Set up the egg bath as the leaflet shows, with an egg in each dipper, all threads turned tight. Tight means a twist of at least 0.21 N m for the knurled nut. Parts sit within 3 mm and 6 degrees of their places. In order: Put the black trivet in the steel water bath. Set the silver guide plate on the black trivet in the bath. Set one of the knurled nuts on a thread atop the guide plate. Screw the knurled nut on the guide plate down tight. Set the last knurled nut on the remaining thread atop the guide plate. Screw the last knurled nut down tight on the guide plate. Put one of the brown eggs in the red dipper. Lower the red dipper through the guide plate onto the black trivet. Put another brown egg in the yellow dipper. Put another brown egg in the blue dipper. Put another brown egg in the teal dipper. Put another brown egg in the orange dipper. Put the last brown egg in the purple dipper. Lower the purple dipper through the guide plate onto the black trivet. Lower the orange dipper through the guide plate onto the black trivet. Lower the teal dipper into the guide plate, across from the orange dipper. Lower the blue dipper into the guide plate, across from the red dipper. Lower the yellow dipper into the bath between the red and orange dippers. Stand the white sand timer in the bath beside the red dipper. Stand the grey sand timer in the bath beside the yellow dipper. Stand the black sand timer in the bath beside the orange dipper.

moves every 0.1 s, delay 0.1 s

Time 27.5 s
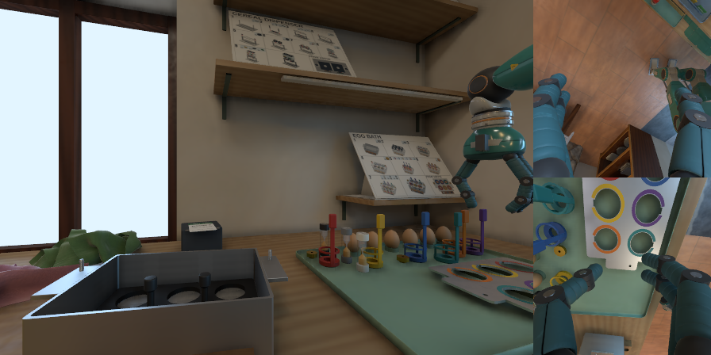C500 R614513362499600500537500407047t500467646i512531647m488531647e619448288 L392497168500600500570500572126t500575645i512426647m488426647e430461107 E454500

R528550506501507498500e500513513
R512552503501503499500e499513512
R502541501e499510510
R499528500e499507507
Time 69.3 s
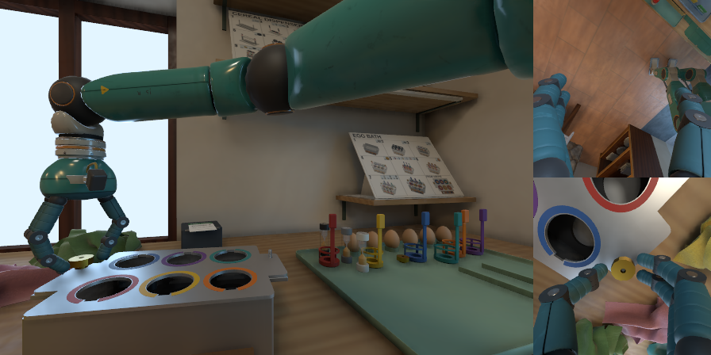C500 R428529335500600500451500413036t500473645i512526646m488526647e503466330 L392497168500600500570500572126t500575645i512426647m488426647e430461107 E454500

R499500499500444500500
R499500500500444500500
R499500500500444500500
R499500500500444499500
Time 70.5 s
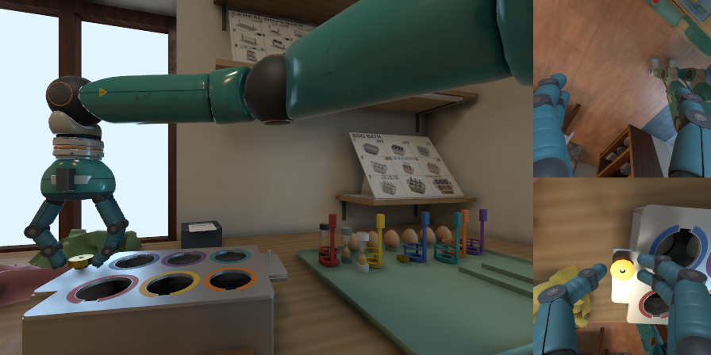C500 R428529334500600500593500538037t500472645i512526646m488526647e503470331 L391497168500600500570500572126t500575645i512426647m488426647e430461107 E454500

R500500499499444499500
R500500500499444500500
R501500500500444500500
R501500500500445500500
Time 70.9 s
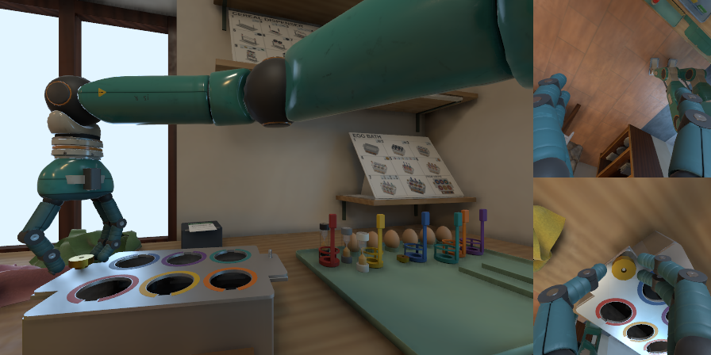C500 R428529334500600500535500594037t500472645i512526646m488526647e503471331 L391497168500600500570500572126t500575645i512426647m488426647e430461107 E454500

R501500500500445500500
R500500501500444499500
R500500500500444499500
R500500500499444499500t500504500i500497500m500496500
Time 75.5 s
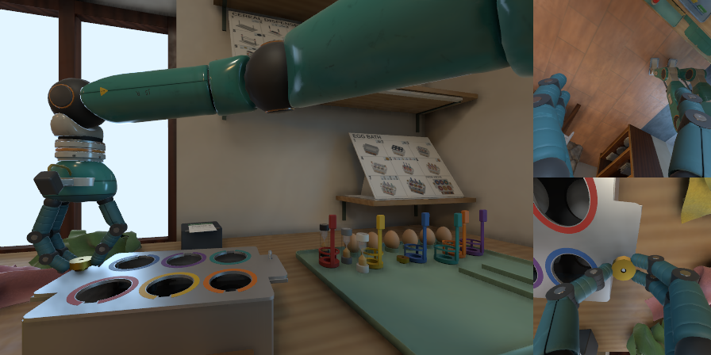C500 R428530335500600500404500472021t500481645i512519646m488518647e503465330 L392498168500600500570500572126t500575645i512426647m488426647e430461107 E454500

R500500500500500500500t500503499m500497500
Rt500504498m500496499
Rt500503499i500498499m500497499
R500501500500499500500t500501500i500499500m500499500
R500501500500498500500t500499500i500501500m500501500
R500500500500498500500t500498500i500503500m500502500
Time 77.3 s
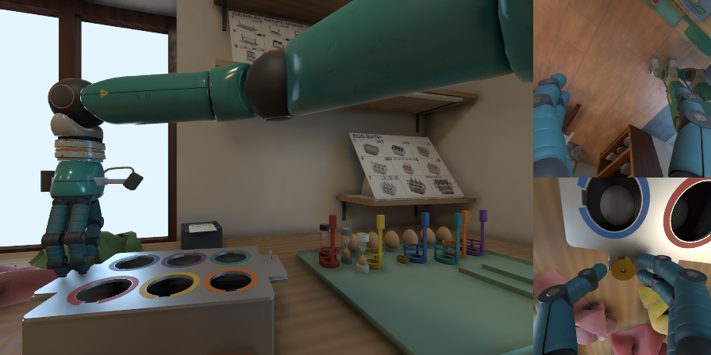C500 R428530335500600500543500410037t500473645i512526646m488527647e503468330 L392498168500600500570500572126t500575645i512426647m488426647e430461107 E454500

R499500500500447500500
R499500500500447500500
R500500500500447500500
R500500499500446500500
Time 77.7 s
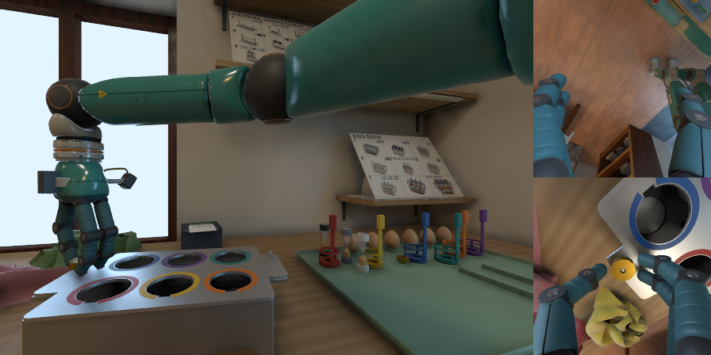C500 R428530335500600500594500466037t500473645i512526646m488527647e502469330 L392498168500600500570500572126t500575645i512426647m488426647e430461107 E454500

R500500500500446500500
R500500499500446499500
R500500499499447499500
R500500499499447500500
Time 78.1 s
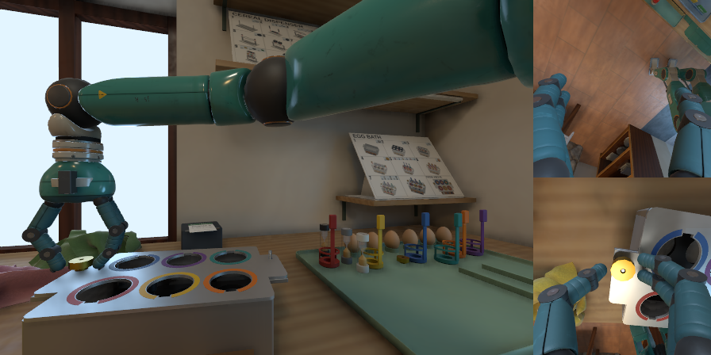C500 R428530334500600500590500544037t500473645i512526646m488527647e503470330 L392498168500600500570500572126t500575645i512426647m488426647e430461107 E454500

R501500500500447500500
R501500500500447500500
R501500500500447499500
R501500500500446499500
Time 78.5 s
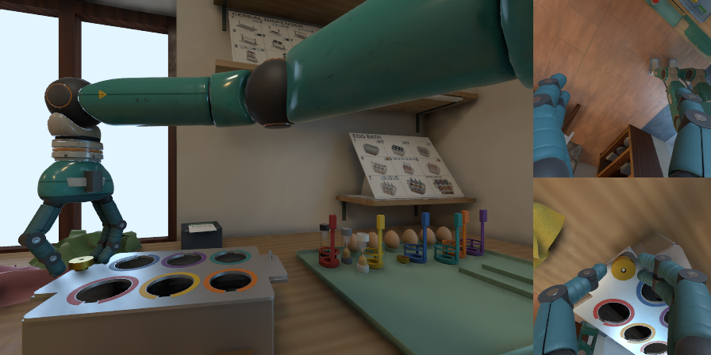C500 R428530334500600500532500595037t500473645i512526646m488527647e503471330 L392498168500600500570500572126t500575645i512426647m488426647e430461107 E454500

R500500500499446500500
R500500500499447500500
R500500501500447500500t500504500i500497500m500495499
R501500500500446500500t500511500i500489500m500488499
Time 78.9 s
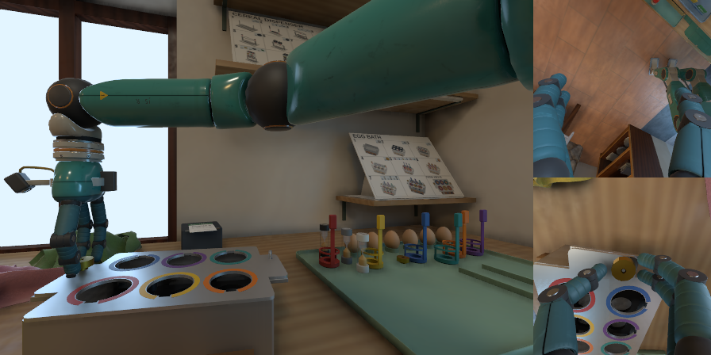C500 R428530334500600500455500590037t500473645i512526646m488527647e503472331 L392498168500600500570500572126t500575645i512426647m488426647e430461107 E454500

R501500500500450499500t500511500i500489500m500488500
R500500500500469499500t500502500i500498500m500498500
R500500500500489500500t500507497i500495498m500495498
Rt500515493i500490495m500490495
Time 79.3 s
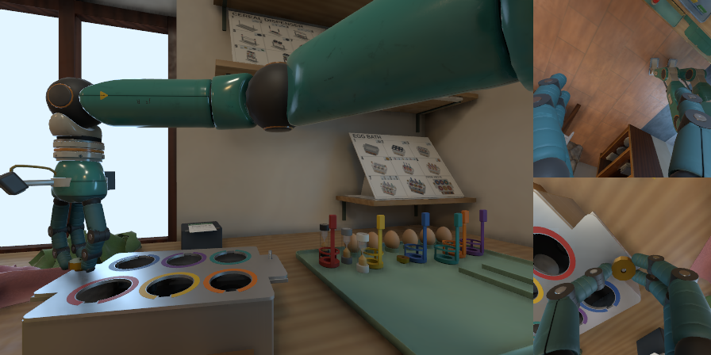C500 R428530334500600500410500544022t500480646i512519647m488519647e503472331 L392498168500600500570500572126t500575645i512426647m488426647e430461107 E454500

Rt500514494i500490496m500490496
R500500500500500500500t500513495i500490497m500489497
hold
Rt500513495i500490497m500489497
Rt500514495
R500499500500503500500i500489497m500488496
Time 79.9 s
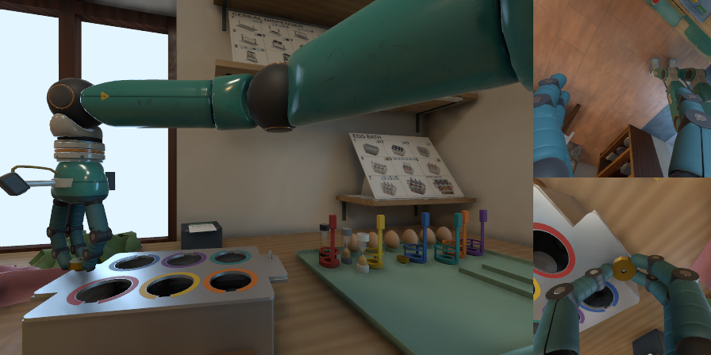C500 R429530334500600500409500542019t500482644i512518646m488518646e503472331 L392498168500600500570500572126t500575645i512426647m488426647e430461107 E454500

R499499500500521500500
R499500499500540500500t500515494
R499500499500549500500t500516493i500489496e499496499
R500500499500550500500m500488495
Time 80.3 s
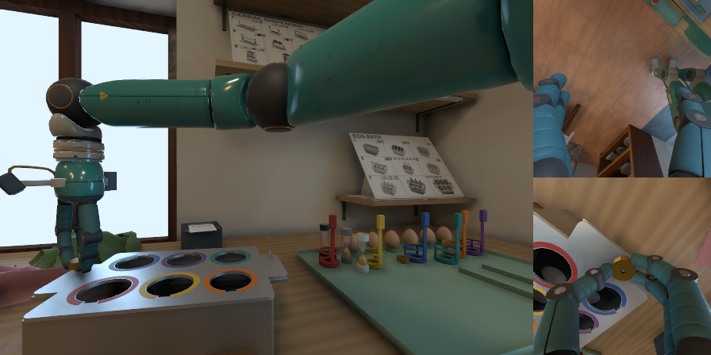C500 R428530334500600500426500567019t500481645i512518646m488517646e503472331 L392498168500600500570500572126t500575645i512426647m488426647e430461107 E454500

R499500499500550501500t500517493i500488496m500487495
R499500500500551501500
R499500500500551500500t500517493m500486495
R499500500500551500500t500518492i500487495m500485494
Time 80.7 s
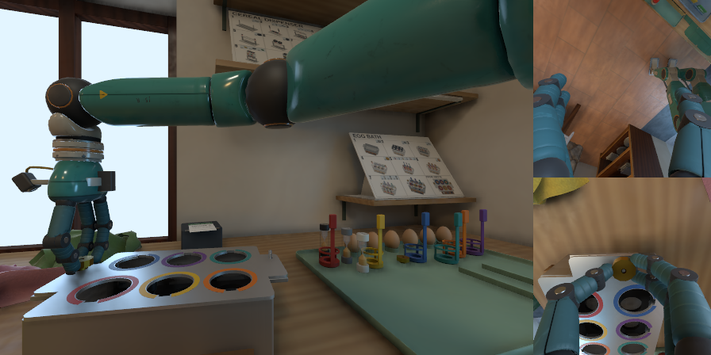C500 R428530334500600500491500600019t500482645i512518646m488518646e503471331 L392498168500600500570500572126t500575645i512426647m488426647e430461107 E454500

R499500500501551500500t500519492i500486495
R500500500501550500500
R500500500500551500500
R500500500500551501500
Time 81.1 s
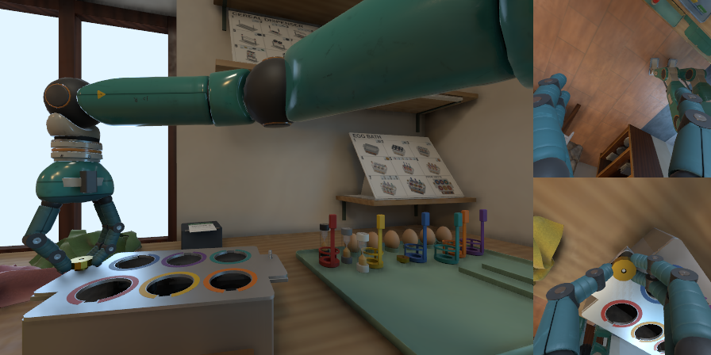C500 R428530334500600500561500579019t500482645i512518646m488517646e502471330 L392498168500600500570500572126t500575645i512426647m488426647e430461107 E454500

R500500500500550501500
R500500500500549500500
R500500500500543500500
R500500500500535500500e499495499
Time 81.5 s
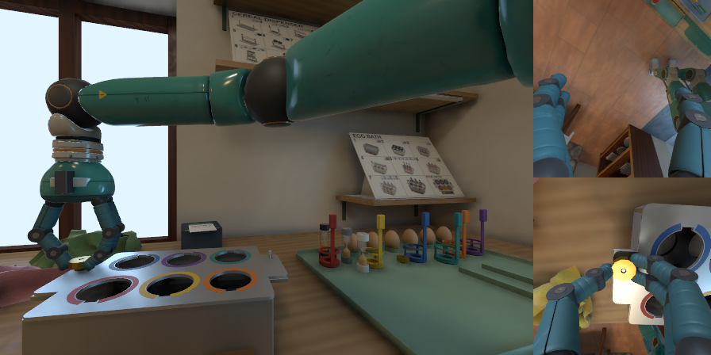C500 R428530334500600500599500517019t500482645i512518646m488517646e502470330 L392498168500600500570500572126t500575645i512426647m488426647e430461107 E454500

R500500500500531500500
R500500500500530500500
R500500500500530500500
R500500500501531500500
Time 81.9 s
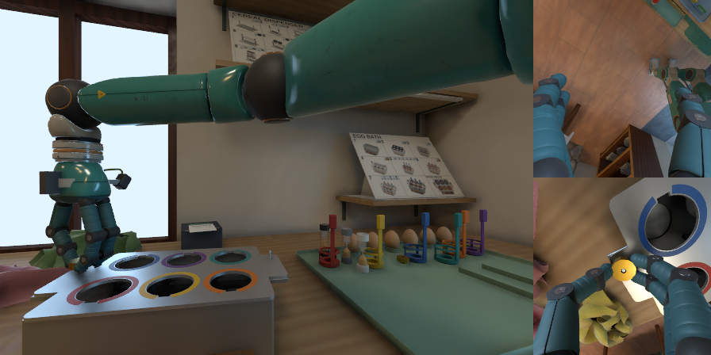C500 R428530335500600500595500469019t500482645i512518646m488517646e502469330 L392498168500600500570500572126t500575645i512426647m488426647e430461107 E454500

R500500500501531500500
R500500500500531500500
R500500500500531501500
R500500500500530501500
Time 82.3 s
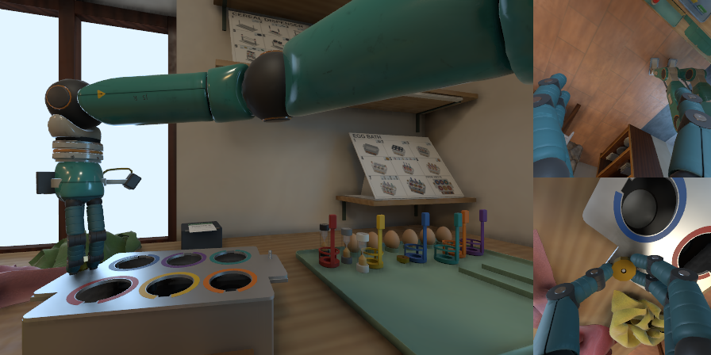C500 R428530335500600500571500430019t500482645i512518646m488517646e502469330 L392498168500600500570500572126t500575645i512426647m488426647e430461107 E454500

R500499500500530500500
R500500500500529500500
R500500499500523500500
R500500500500496500500
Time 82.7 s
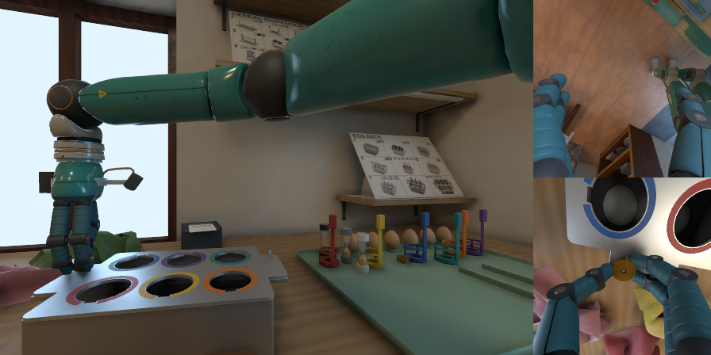C500 R428530335500600500535500406019t500482645i512518646m488517646e502468330 L392498168500600500570500572126t500575645i512426647m488426647e430461107 E454500

hold
hold
R500500500500500500500
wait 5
R500500500500511500500
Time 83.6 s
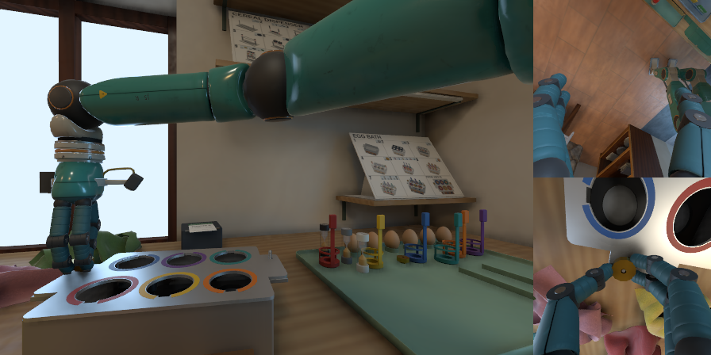C500 R428530335500600500539500408019t500482645i512517646m488517646e502469330 L392498168500600500570500572126t500575645i512426647m488426647e430461107 E454500

R500500500500520500500
R500500500500516500500
hold
hold
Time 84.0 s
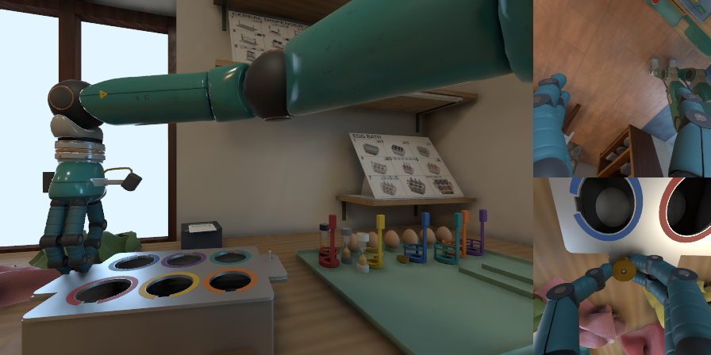C500 R428530335500600500521499402019t500482645i512517646m488518646e502468330 L392498168500600500570500572126t500575645i512426647m488426647e430461107 E454500

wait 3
Rt500510497i500493498m500492498
Rt500499500i500499500m500499500
Rt500499500i500501500m500501500
Rt500498500i500503500m500503500
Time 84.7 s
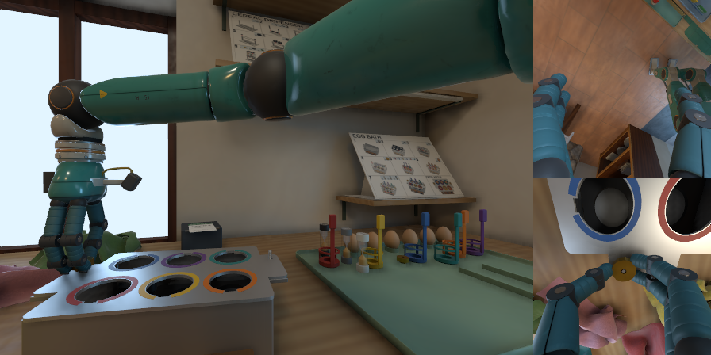C500 R428530335500600499521499402021t500481645i512518646m488519646e502468330 L392498168500600500570500572126t500575645i512426647m488426647e430461107 E454500

R499500500t500497500i500504500m500504500
Rt500495500i500506500m500506500
Rt500495500i500506500
Ri500504500
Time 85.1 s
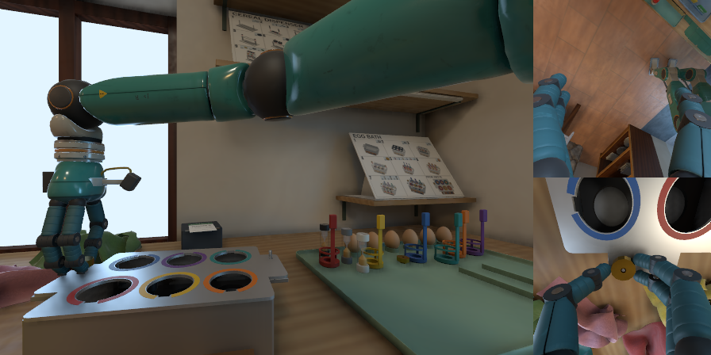C500 R428530335500600499520499402028t500477645i512522646m488522646e502468330 L392498168500600500570500572126t500575645i512426647m488426647e430461107 E454500

Rt500498500
hold
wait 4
R500491500
R503483501t500498500i500502500m500502500
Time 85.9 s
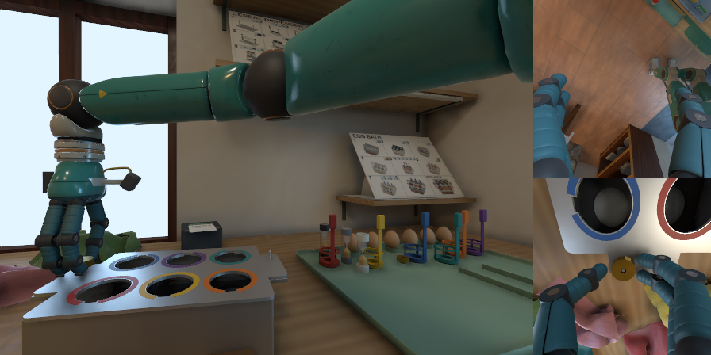C500 R428530335500600499520499402036t500473645i512526647m488526646e502468330 L392498168500600500570500572126t500575645i512426647m488426647e430461107 E454500

R518482507
R537487514500501500500
R552491521m500501500
R559493524500501500500
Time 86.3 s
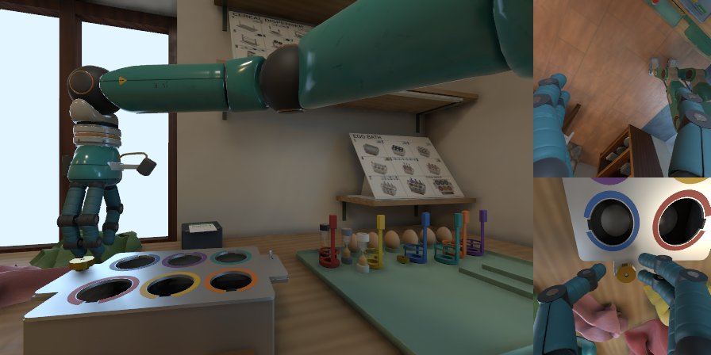C500 R436524338500600500519500402039t500471645i512528647m488527646e511464334 L392498168500600500570500572126t500575645i512426647m488426647e430461107 E454500

R562494524
R562494524499501499500
R561494524499501499500
R562495524500502499500
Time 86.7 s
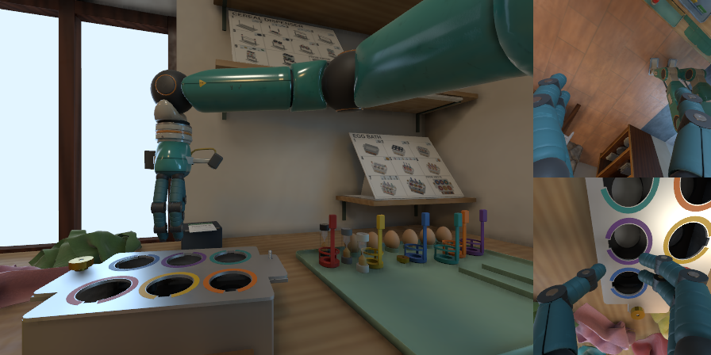C500 R462521348500600500518500402040t500471645i512528647m488528646e536461342 L392498168500600500570500572126t500575645i512426647m488426647e430461107 E454500

R562494524e557490496
R562494524499501500500
R561494524499501500500
R562495524
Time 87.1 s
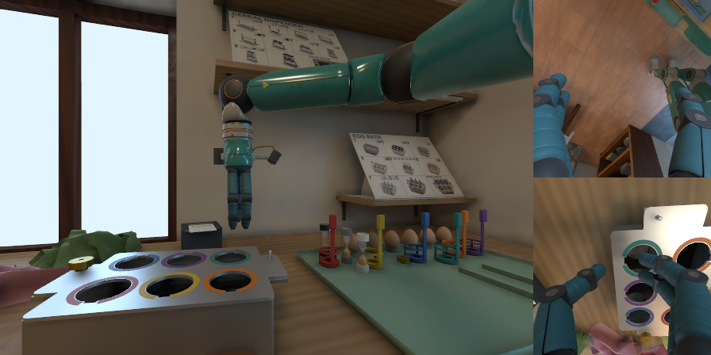C500 R488518359499600500516500401040t500471645i512528647m488528646e561458341 L392498168500600500570500572126t500575645i512426647m488426647e430461107 E454500

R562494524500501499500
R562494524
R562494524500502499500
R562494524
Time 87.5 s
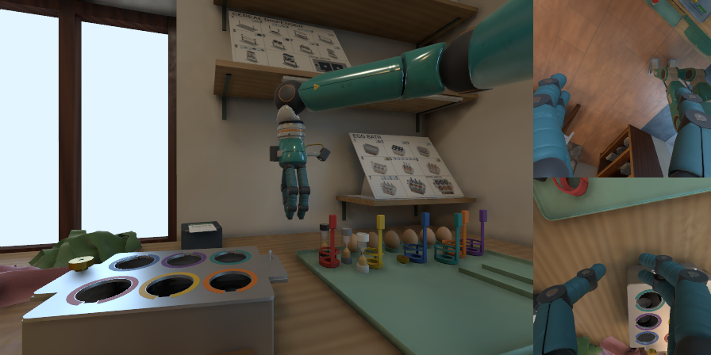C500 R515516369500600500515500401040t500471645i512528647m488528646e581456334 L392498168500600500570500572126t500575645i512426647m488426647e430461107 E454500

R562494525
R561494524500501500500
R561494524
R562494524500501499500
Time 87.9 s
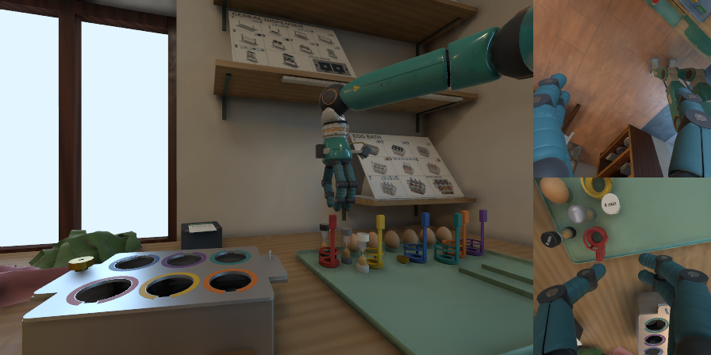C500 R542513379500600500513500401040t500471645i512528647m488528646e593453326 L392498168500600500570500572126t500575645i512426647m488426647e430461107 E454500

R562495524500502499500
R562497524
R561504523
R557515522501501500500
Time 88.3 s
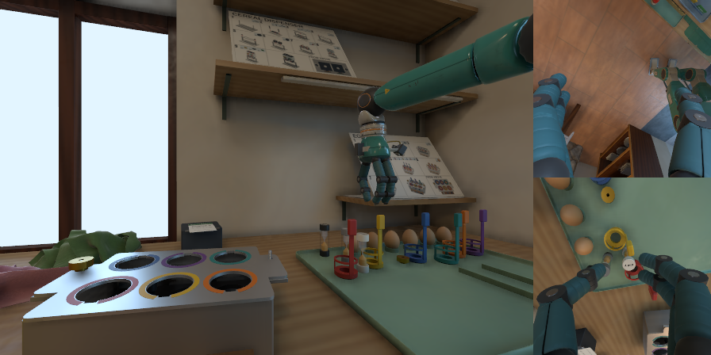C500 R568511390500600499511500401040t500471645i512528647m488528646e598452322 L392498168500600500570500572126t500575645i512426647m488426647e430461107 E454500

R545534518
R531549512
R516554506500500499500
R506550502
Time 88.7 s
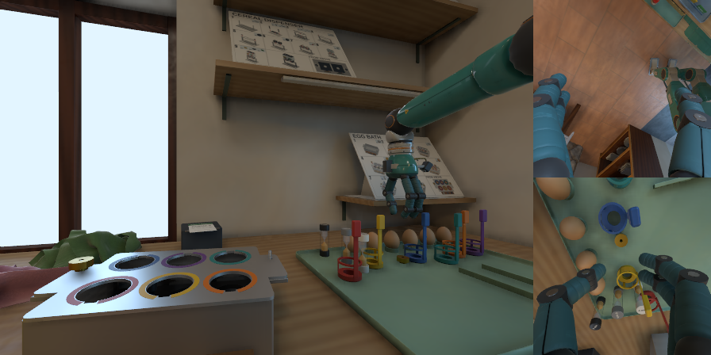C500 R588525398499600500510500400040t500471645i512528647m488528646e596455324 L392498168500600500570500572126t500575645i512426647m488426647e430461107 E454500

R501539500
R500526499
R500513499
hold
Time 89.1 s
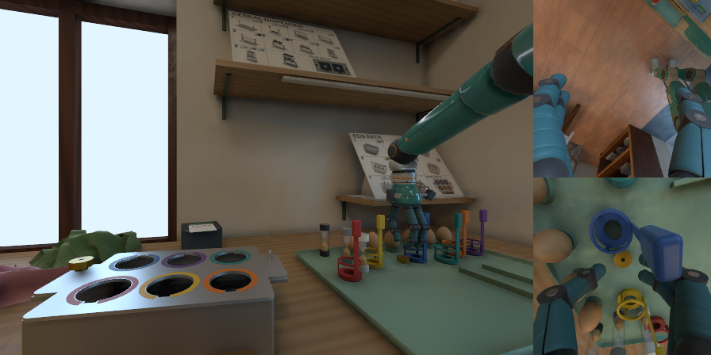C500 R590542398500600500510500400040t500471645i512528647m488528646e593460328 L392498168500600500570500572126t500575645i512426647m488426647e430461107 E454500

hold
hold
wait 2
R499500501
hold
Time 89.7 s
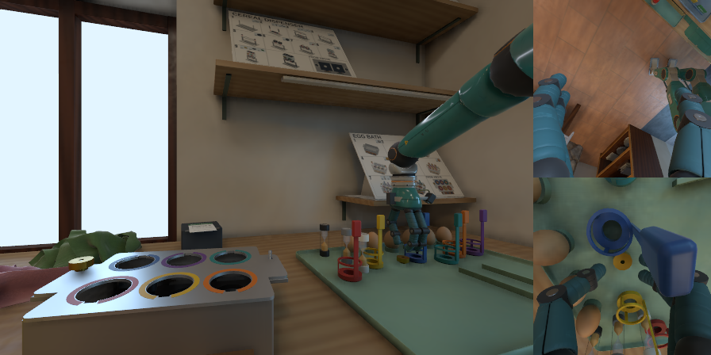C500 R590543398500600500510500400040t500471645i512528647m488528646e593460328 L392498168500600500570500572126t500575645i512426647m488426647e430461107 E454500

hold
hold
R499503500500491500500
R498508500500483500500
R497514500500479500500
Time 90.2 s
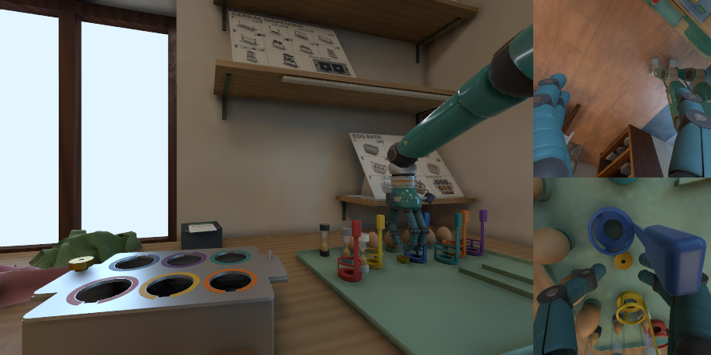C500 R589543398500600500514500401040t500471645i512528647m488528646e593460328 L392498168500600500570500572126t500575645i512426647m488426647e430461107 E454500

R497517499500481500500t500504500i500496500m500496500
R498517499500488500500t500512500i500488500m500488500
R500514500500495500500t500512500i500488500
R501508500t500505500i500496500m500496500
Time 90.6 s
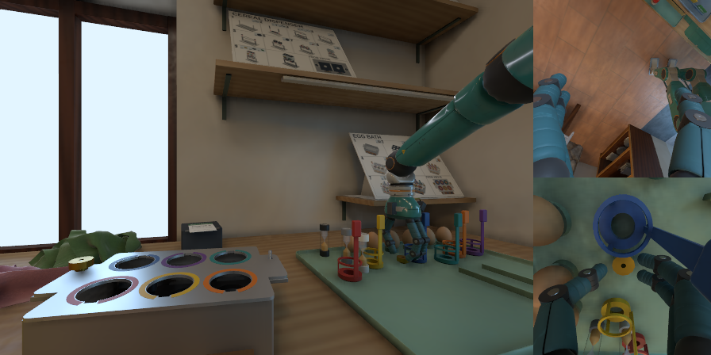C500 R588550398500600500539500408032t500475645i512525647m488524647e592462329 L392498168500600500570500572126t500575645i512426647m488426647e430461107 E454500

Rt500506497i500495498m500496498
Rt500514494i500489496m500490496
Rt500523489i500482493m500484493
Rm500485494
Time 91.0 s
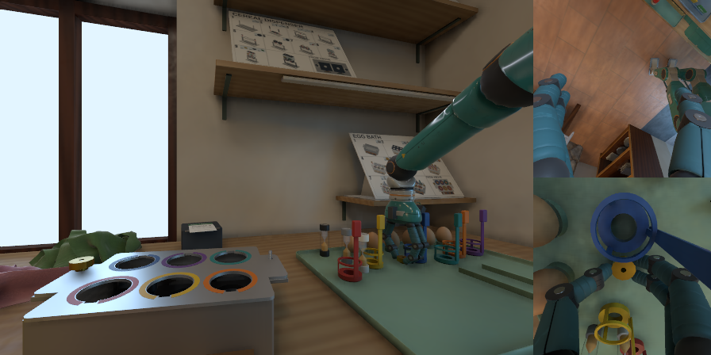C500 R588552398500600501540501408021t500481645i512519646m488518646e592463330 L392498168500600500570500572126t500575645i512426647m488426647e430461107 E454500

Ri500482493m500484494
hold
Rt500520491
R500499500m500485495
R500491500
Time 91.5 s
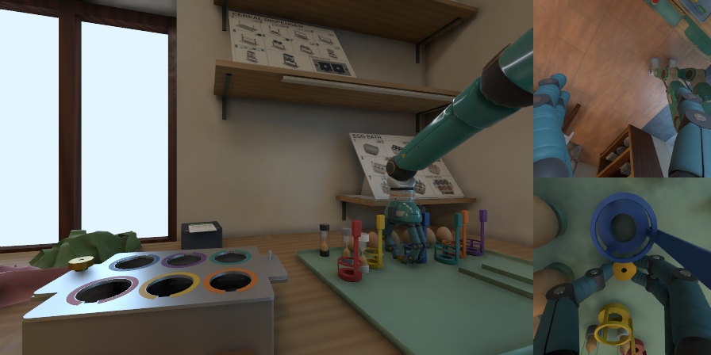C500 R588552398500600500540500408019t500482644i512519646m488518645e592463330 L392498168500600500570500572126t500575645i512426647m488426647e430461107 E454500

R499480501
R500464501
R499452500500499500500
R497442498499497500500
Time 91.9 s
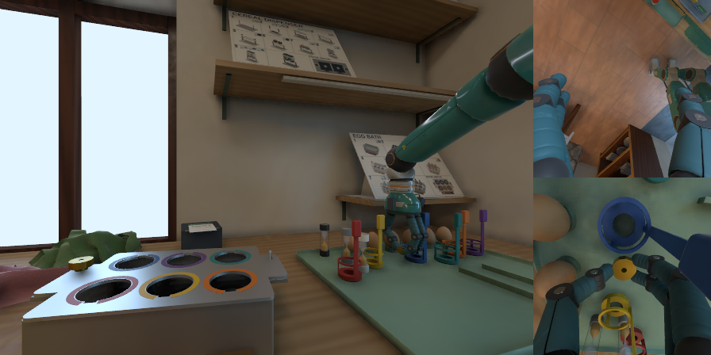C500 R588544398500600501540501408019t500482644i512519646m488518646e593460328 L392498168500600500570500572126t500575645i512426647m488426647e430461107 E454500

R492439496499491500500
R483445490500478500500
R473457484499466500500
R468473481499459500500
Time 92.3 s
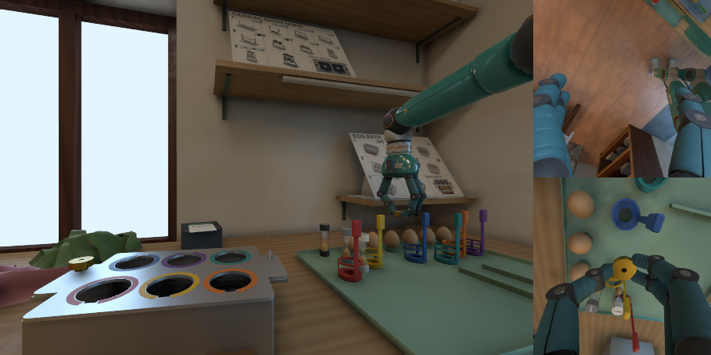C500 R584519396500600501555501416019t500482644i512519646m488518646e597453322 L392498168500600500570500572126t500575645i512426647m488426647e430461107 E454500

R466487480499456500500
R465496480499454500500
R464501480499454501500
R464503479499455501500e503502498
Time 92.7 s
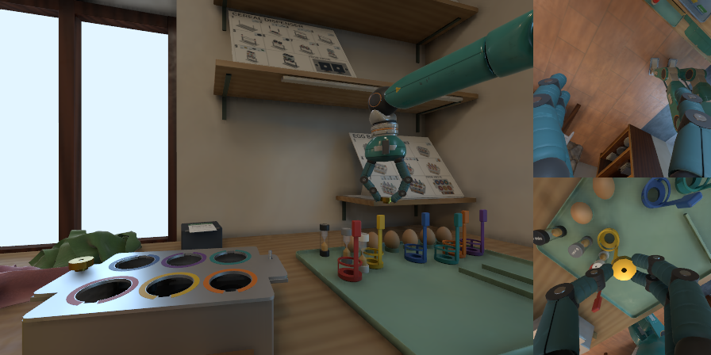C500 R570511387501600500594499466019t500482644i512519646m488518646e600450319 L392498168500600500570500572126t500575645i512426647m488426647e430461107 E454500

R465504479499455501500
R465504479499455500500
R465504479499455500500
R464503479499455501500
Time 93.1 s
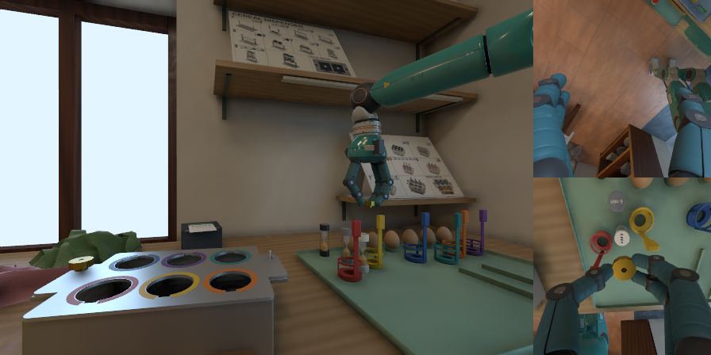C500 R555513378500600500595500532019t500482644i512519646m488518646e600450319 L392498168500600500570500572126t500575645i512426647m488426647e430461107 E454500

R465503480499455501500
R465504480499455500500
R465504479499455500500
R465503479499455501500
